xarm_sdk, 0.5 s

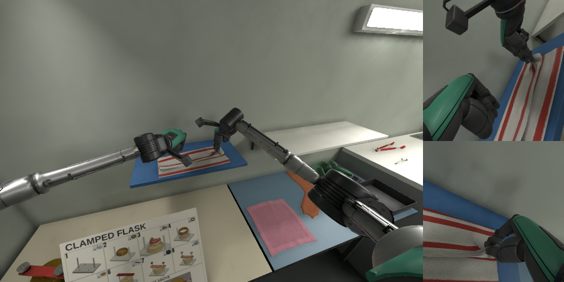R 639 -219 1184, 13 6 -99, 96 -24 11, 0, tips 16 41 125, 25 48 125, 8 50 126, -10 42 57, -22 42 51. L 621 -54 1217, 55 -8 -83, -64 60 -48, 0, tips 21 -44 81, 17 -48 125, 6 -43 75, -10 -40 66, -23 -38 59. Base. Head -17 28. Camera 88 -26 1537, 84 -25 -48, -29 -96 0
right.set_servo_cartesian([639.4, -219.5, 1184.3, 173.5, -5.1, 76.5])
right.set_gripper_position(0)
right.move_thumb(16.0, 40.6, 125.4)
right.move_index(24.9, 48.4, 125.1)
right.move_middle(8.3, 49.8, 125.9)
right.move_ring(-10.3, 41.7, 56.6)
right.move_little(-21.7, 41.5, 51.2)
left.set_servo_cartesian([621.3, -54.4, 1217.5, -150.2, 16.2, -123.8])
left.set_gripper_position(0)
left.move_thumb(20.7, -44.1, 80.5)
left.move_index(17.1, -48.4, 124.7)
left.move_middle(6.2, -43.3, 74.5)
left.move_ring(-10.2, -40.3, 66.4)
left.move_little(-22.5, -38.5, 59.5)
base.move(0.0, 0.0, 0.0)
head.move(-16.7, 28.5)

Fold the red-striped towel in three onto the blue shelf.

right.set_servo_cartesian([622.7, -229.2, 1187.2, 162.6, -16.0, 87.6])
right.move_thumb(17.0, 64.6, 115.8)
right.move_index(20.7, 37.8, 120.5)
right.move_middle(5.4, 39.1, 119.5)
right.move_ring(-10.0, 42.5, 55.8)
right.move_little(-21.4, 41.9, 50.7)
left.move_thumb(21.4, -44.7, 80.8)
left.move_index(16.7, -48.2, 124.9)
left.move_middle(6.5, -43.7, 75.1)
left.move_ring(-10.1, -40.0, 67.1)
left.move_little(-22.5, -38.5, 59.4)
base.move(-0.1, 0.0, 0.0)
